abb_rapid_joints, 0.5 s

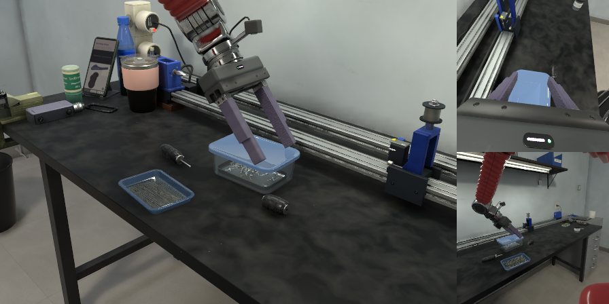R joints 35 46 85 133 -62 122, 431 -508 73, -41 -50 -76, -77 64 0, 82. Camera -323 -431 416, 91 0 -42, 1 -100 1
MoveAbsJ [35.5,46.2,85.1,133.4,-62.1,122.2], vmax, fine, tool0;
g_MoveTo 82.1;

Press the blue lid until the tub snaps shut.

MoveAbsJ [34.7,43.6,86.8,134.6,-63.2,122.1], vmax, fine, tool0;
g_MoveTo 114.1;
